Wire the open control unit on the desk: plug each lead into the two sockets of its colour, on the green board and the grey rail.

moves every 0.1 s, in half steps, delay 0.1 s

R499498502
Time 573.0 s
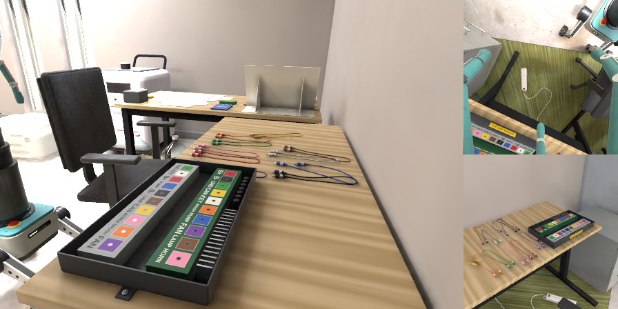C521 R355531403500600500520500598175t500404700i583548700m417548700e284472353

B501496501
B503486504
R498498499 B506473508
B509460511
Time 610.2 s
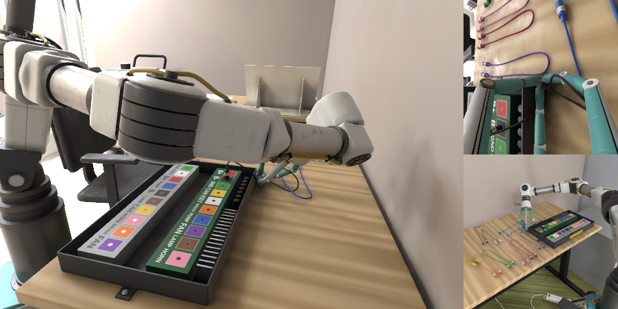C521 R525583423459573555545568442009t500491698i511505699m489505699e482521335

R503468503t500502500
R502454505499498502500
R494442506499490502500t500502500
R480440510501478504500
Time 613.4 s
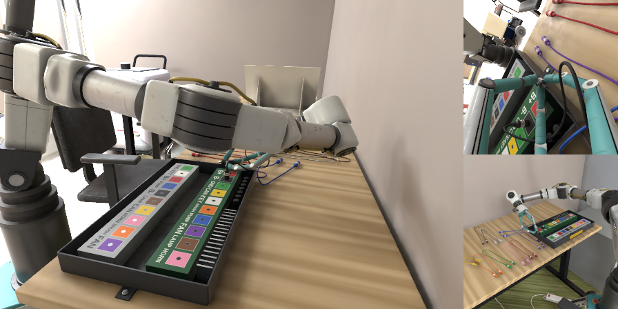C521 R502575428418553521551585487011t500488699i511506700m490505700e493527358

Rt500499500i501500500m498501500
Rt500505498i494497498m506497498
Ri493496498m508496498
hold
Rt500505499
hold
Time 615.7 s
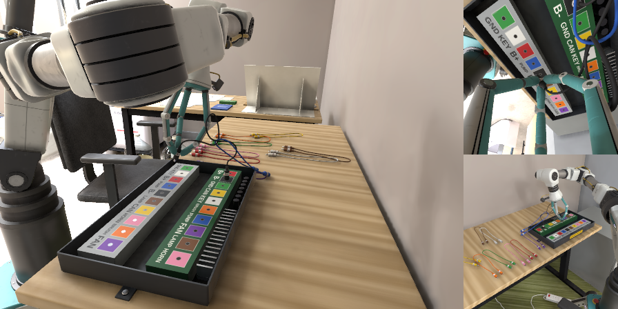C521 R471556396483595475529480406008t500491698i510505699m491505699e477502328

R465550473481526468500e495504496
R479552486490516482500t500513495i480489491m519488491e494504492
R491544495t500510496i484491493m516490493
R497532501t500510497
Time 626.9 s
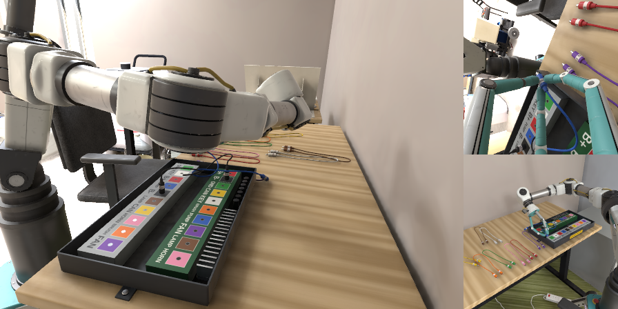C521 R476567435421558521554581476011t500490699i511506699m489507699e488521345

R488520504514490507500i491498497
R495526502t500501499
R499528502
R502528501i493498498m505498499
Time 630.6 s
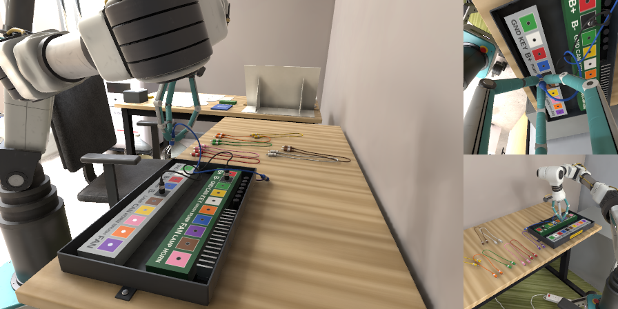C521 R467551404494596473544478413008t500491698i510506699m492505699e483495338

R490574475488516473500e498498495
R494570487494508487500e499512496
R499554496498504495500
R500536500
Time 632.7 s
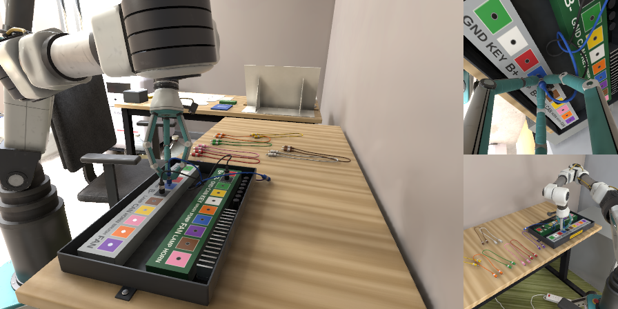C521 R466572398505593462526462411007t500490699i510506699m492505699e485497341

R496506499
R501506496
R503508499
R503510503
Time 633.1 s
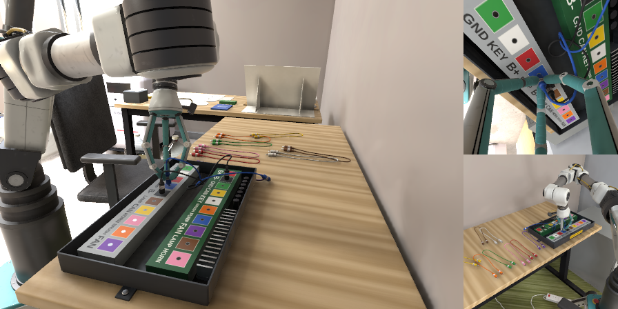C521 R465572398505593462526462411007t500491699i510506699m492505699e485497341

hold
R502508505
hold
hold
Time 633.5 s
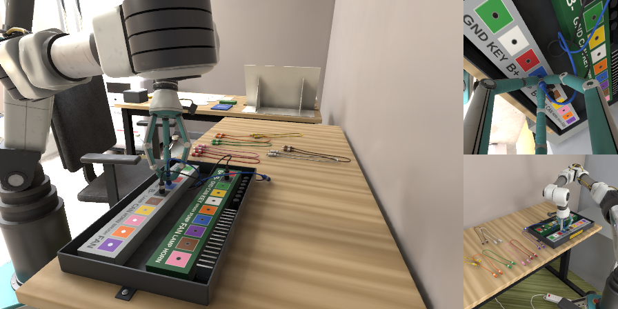C521 R465572398505593462526462411007t500491698i510506699m492505699e485497341

R501508503t501515495i477485489m522489491
R499508502
R499510502
R500510500
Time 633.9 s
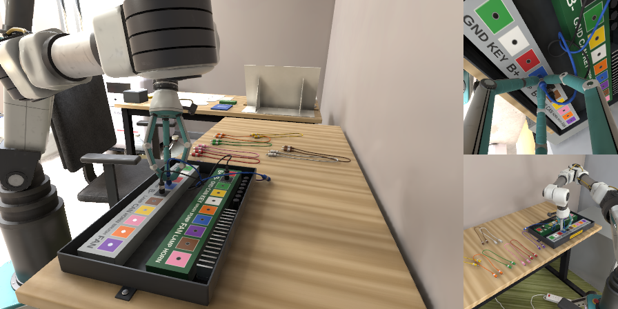C521 R465572398505592462526462411007t500491698i510506699m492506699e485497341

R504512501
R504512501
R503516503
R501518504
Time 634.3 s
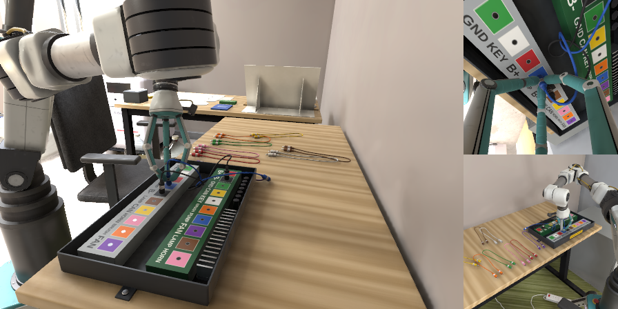C521 R465573398505592462526462411007t500491698i510506699m492506699e485498341

hold
Rt501513495m521487490
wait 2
R501514503
R501516503
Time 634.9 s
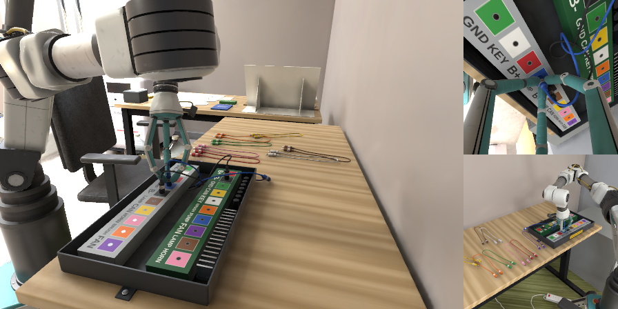C521 R465574398505592462526462411007t500493698i510507699m492507699e486498342

R502516501t501511496
R502514501t501508497i482487492m516489493
R501506503t500502499i494495498m506496498
R501498503t500499500i501500500m499500500
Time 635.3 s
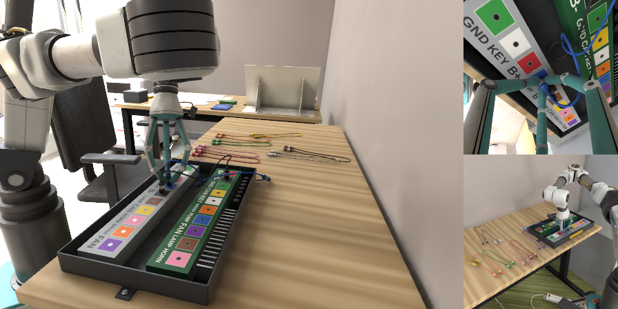C521 R465574398505592462526462411007t500493697i510508699m492507699e486498342

R501494503t500498500i501500500m499500500
R499492502t500498501i501500500m499501500
R499488502t500498500i501501499m499501499
R501480503t500496500i503502500m497502500
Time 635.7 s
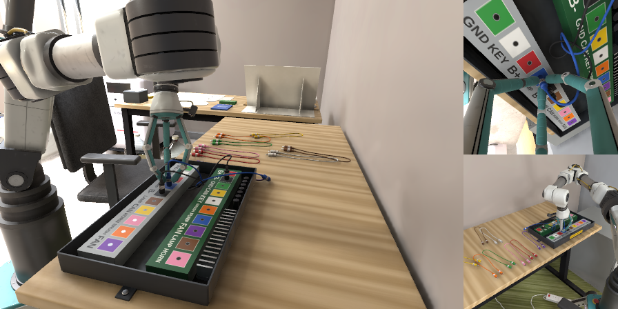C521 R465573398505593463526463411012t500491698i512509700m490508700e486498342

R505462504503504499500t500497500
R513444505505510498500t500497500i501500500m497501500e476478466
R530430506512520496500t500497501i500499500m498500500
R548430508520532492500t500497501m498499500
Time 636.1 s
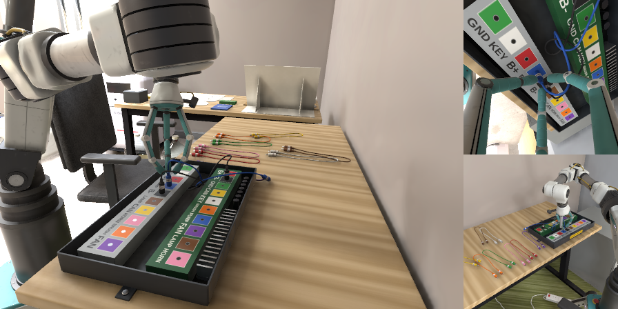C521 R466567399505593464523464410019t500487698i515510700m487510700e484496340

R567444513530546492500t500497501i500499500
R584464514537560492500
R597488515540570495500
R604502517543574498500
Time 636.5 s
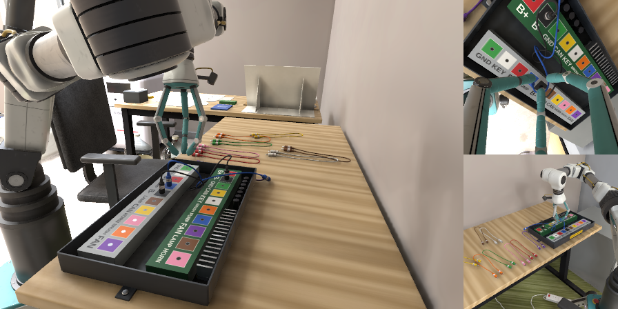C521 R477556401502598480497480402021t500483699i515509699m486509699e477496330

R606510518544576503500
R606512518544578507500
R607514516542578513500
R607516516540576518500
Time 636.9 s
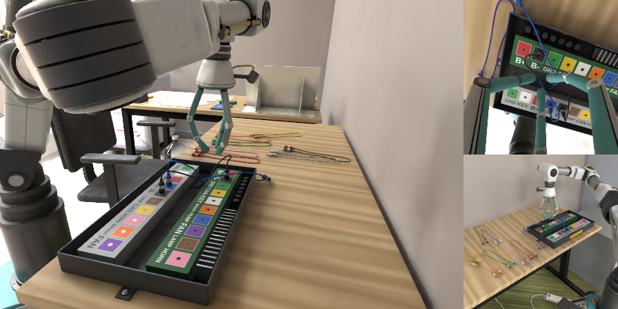C521 R495556406497600507451505413021t500483699i515509699m486509699e469503321

R604518517540574525500
R602522517539572528500
R594524516534564529500e489510488
R582524514529556527500
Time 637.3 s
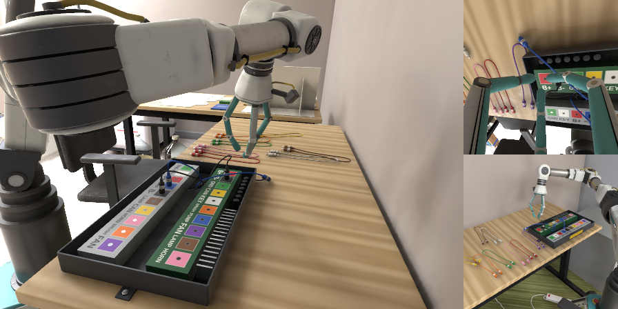C521 R514559411492593535416512447021t500483699i515509699m486509699e467507318

R561520513522540521500
R539516509514526515500
R519510507508514507500
hold
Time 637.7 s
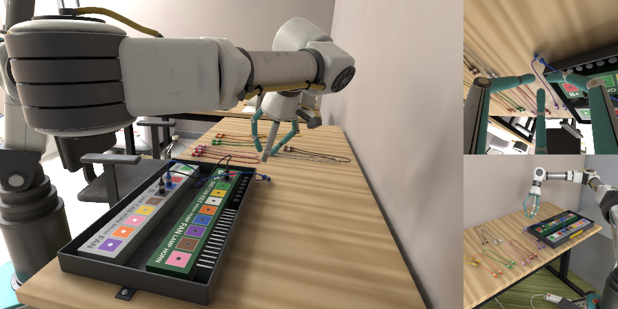C521 R526562413490586551403504474021t500483699i515509699m486509699e467508319

R501504503
hold
hold
hold
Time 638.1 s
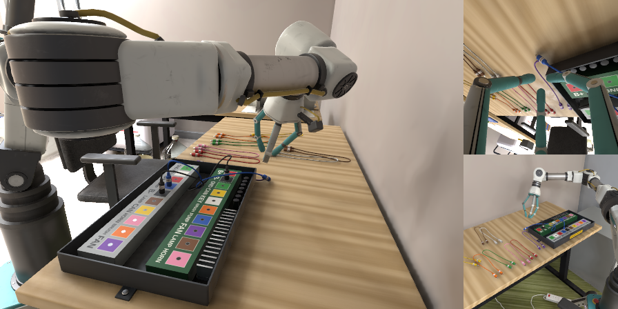C521 R527562414491585552403504477021t500483699i515509699m486509699e467508318

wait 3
R503510503
R506518506501500503500
R511534512503500503500
R517546519505500504500
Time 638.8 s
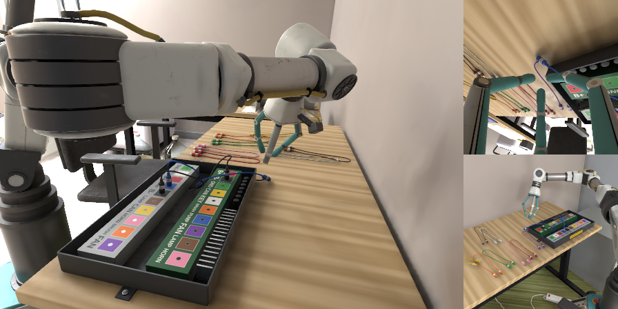C521 R527563414491585553403504477021t500483699i515509699m486509699e467508319

R517558523505500504500
R517562525505502504500
R511562523505502504500
R504556520
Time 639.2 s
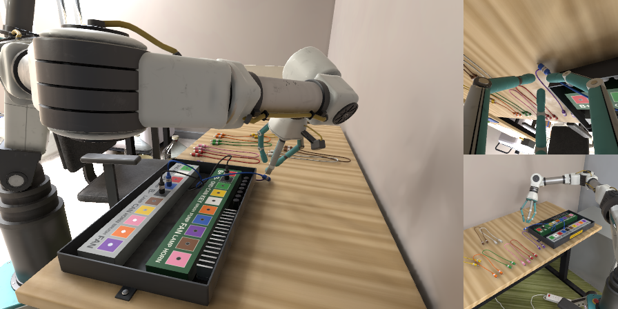C521 R529572417488583555403502477021t500483699i515509699m486509699e470510321

R495544515
R488534511
R487524506
R492516504502500501500t500502500i498498500m502498500
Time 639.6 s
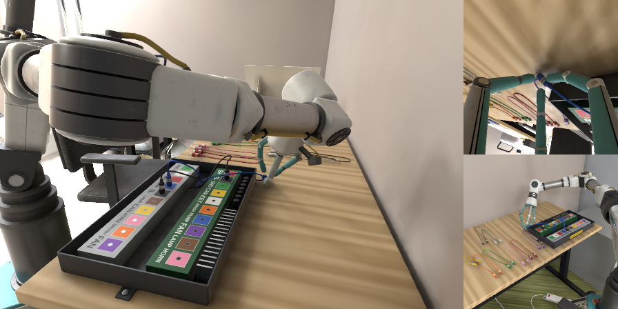C521 R529580420488582556403501478021t500483699i515509699m486509699e472512322

R497508503t500504500i496497500m504497500
Rm504497500
Rt500504500i496498500m503498500
Rt500502499i496498498m504498498
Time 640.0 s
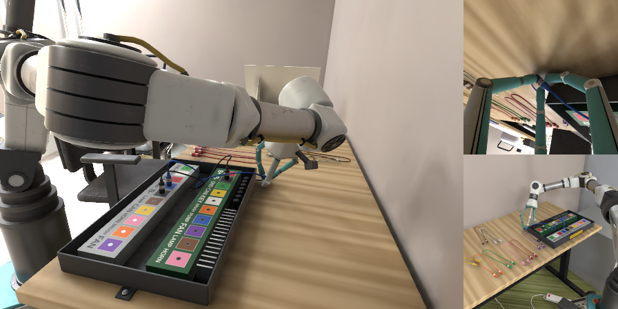C521 R528582420488581557403501478015t500486699i512507700m488507700e471512322

R501504503t500503498i494497497m506497497
Rt500505498i493496497m508496497
Ri493497498
Rt500504500
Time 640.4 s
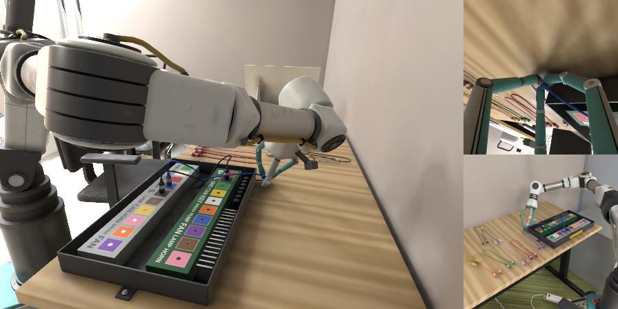C521 R528582421488581557403501478012t500488698i511506699m489506699e471512322

R501500503
R501494503i492497498
R501488503
R501482503m508497498
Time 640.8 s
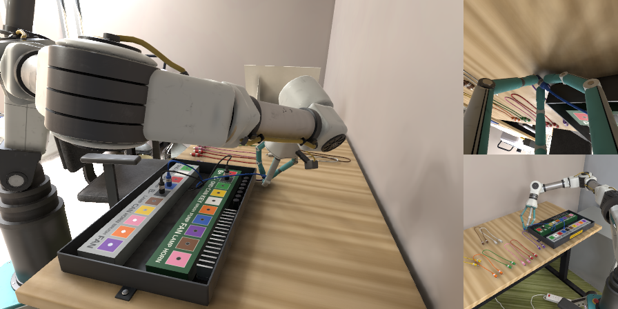C521 R528582421488581557403501478011t500489699i511506699m489506699e471512322

R503470503
R503456503498498499500i492497497m509497497
R496448492499490497500
R484448478500478494500
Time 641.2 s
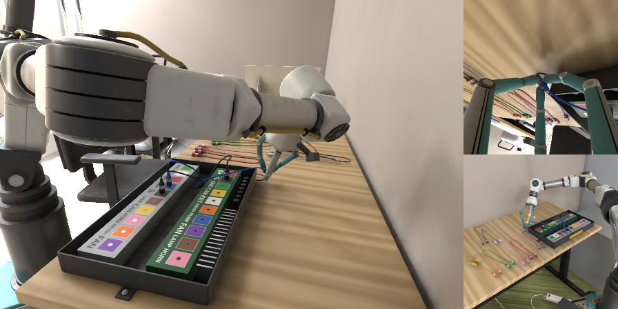C521 R528576421488581557403501478010t500489699i511506699m489505699e471511322

R468460453501462490500i492498498m508498498
R453470435503446486500
R439482419505434485500
R434490409508426484500i491498497m509498497
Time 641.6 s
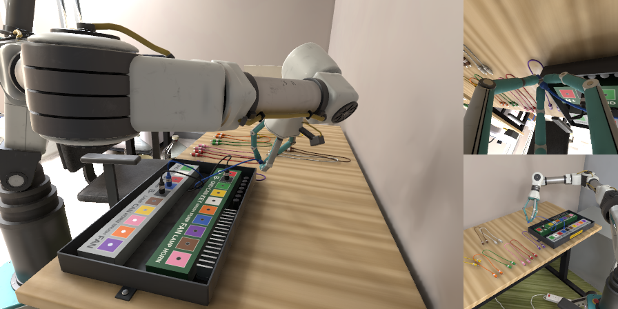C521 R523568413481582554410507458010t500489699i511506700m489506700e468510319

R432496404512424483500
R430500404516422484500
R430500404519420488500
R431502406523420489500t500501499
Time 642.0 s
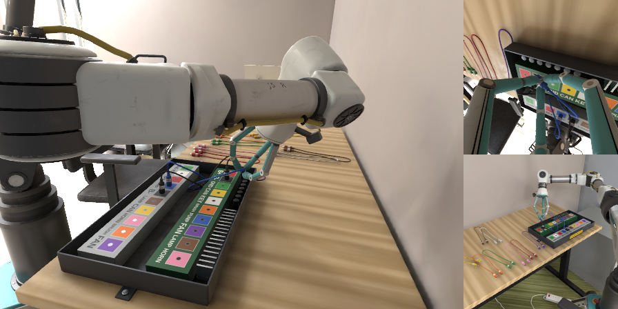C521 R509566395466581548439520423010t500490699i511506700m490506700e460512313

R434502405527422490500i491498497
R432502404530424492500
R432502404534424493500t500501500
R434504409535428495500
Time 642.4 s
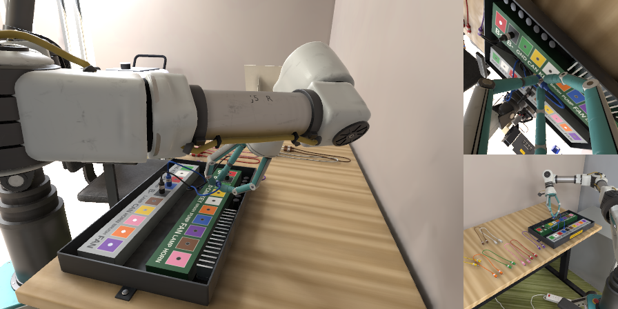C521 R495566377451577540483537409010t500489698i511506700m490506700e453513308

R448504429529444497500
R464504451522462499500
R477502469515474501500
R480502472513478500500
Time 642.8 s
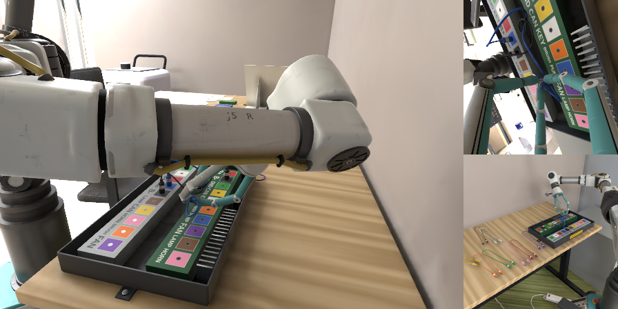C521 R484566362439571534517554418011t500489699i511506700m490506700e447513305

R481502474513478500500i491499497
R479502474513478500500
R478504471513478500500t500501500
R476504466516476501500
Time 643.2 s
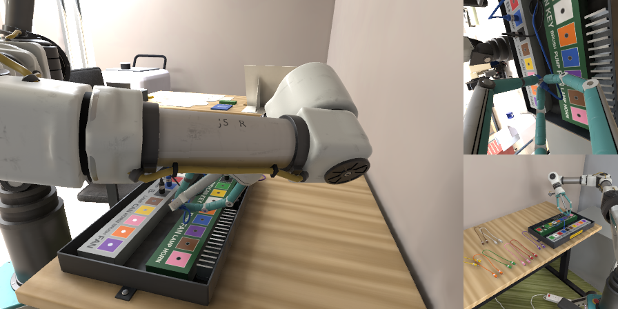C521 R480565357434568532528561426011t500489699i511506700m490506700e445513304

R471502460521472501500e482434496
R470502458523470502500e484430499
R465502454525466500500e483430500
R455504440534458501500e482428502
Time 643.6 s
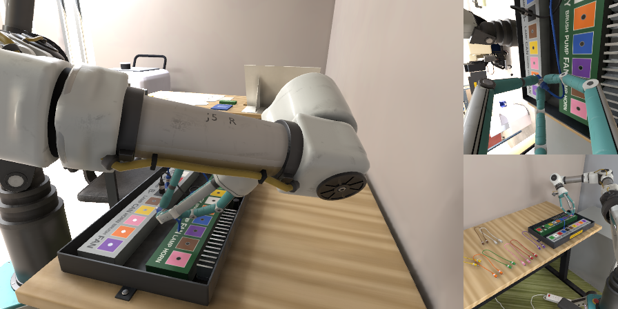C521 R475566350429565529538569438011t500489699i511506700m490506700e443505303

R447508428541452504500e485430505
R447512428542456506500m509498497e491440507
R454514437539462505500e497456508
R469514455528472504500e498472506
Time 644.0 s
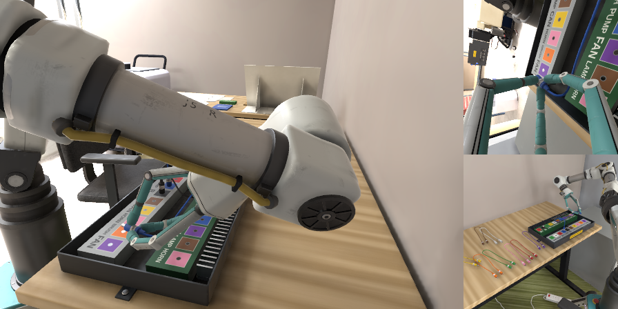C521 R466566337421557523550581468011t500489699i511506700m490506700e441493304

R480512472518482502500e499484504
R491516488
R497524497502496501500
R499528502
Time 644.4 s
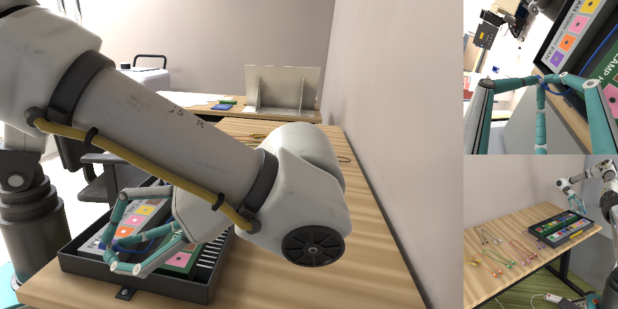C521 R461568330418553520551585487011t500489699i511506700m490506700e442490305

R501526503500500500500i493499498m507498498
R501522503t500501500i498500499m502499499
R501520503t500499500i501500500m499500500
R501518503
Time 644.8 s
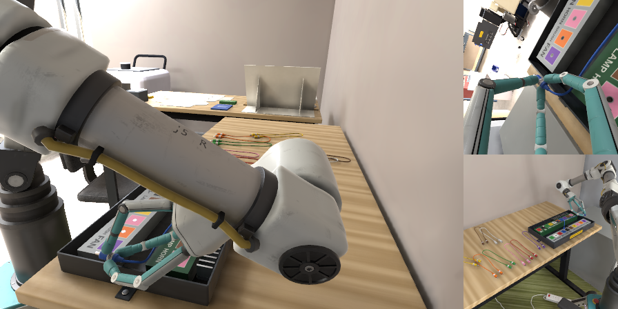C521 R461572330417553520551585487011t500489699i512506700m490506700e443492305

R501514503
hold
Rt500499501i497499500m503498500
Rt500499501i495498500m505497500
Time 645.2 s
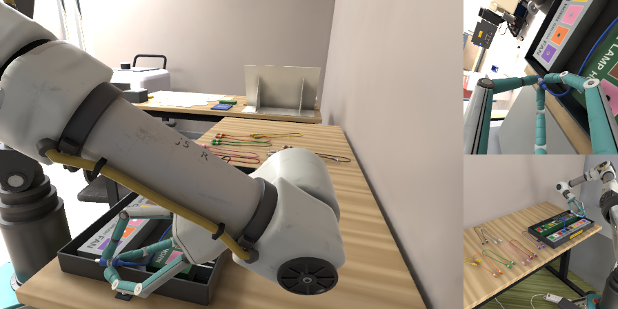C521 R461575330417553520551585487013t500488699i512506700m489506700e443493305

Ri495498500
Rt500504499i496498498m504498498
Rt500507497i493497496m507497496
hold
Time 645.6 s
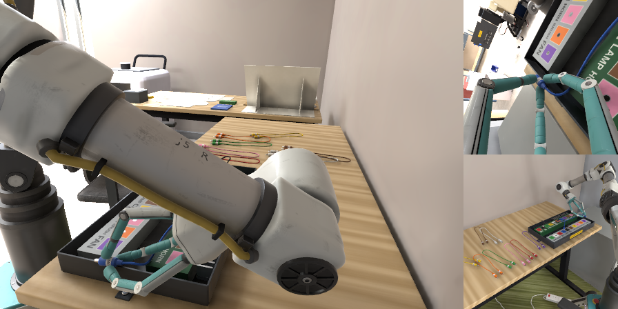C521 R461575330417553520551585487011t500487700i511505700m490505700e444493305

Rt500505498
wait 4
R503502503
hold
hold
hold
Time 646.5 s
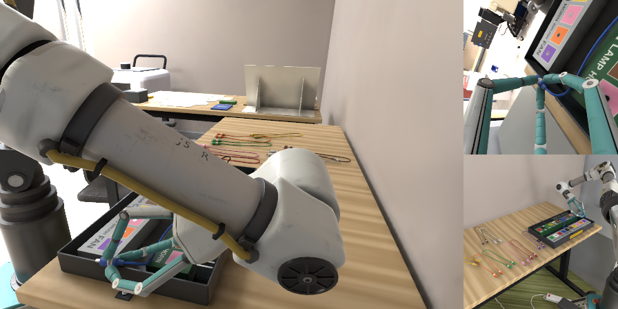C521 R461575330417553520551585487010t500488699i510505699m490505699e444493305

hold
R501492503t500506498i491495497m509495496
R501482504498500499500t500512496i485491494m516491493
R505460510493502495500t500516494i478488490m522488490
R510442518484504490500t500516494m522488490
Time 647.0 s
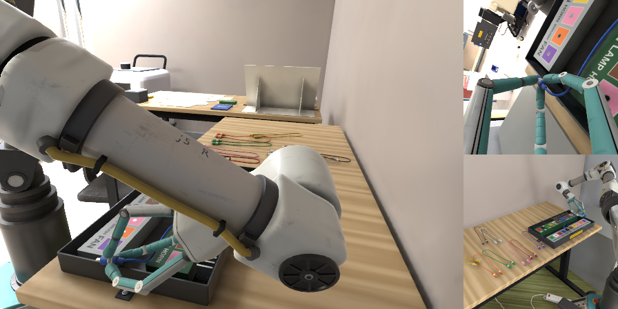C521 R461573330418553520551585487009t500489698i510504699m491505699e443493305

R521424531469510479500
R529416544454518469500e456408512
R536422559441526456500i478488490m522487490e451386525
R541438570434534447500e453386532
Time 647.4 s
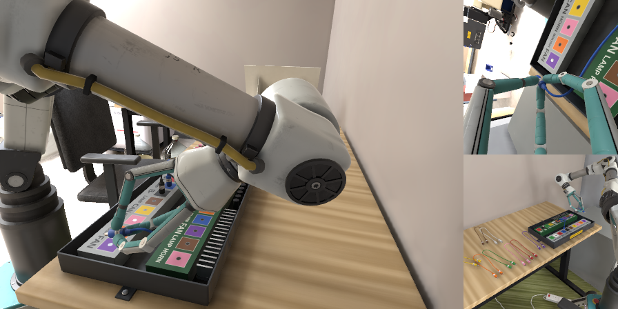C521 R464562334425565514560575470008t500490698i510504699m491505699e438482306

R546460575434540441500e452400534
R546478575437544438500
R544492575443546433500e462432529
R545498573446548430500e472438532
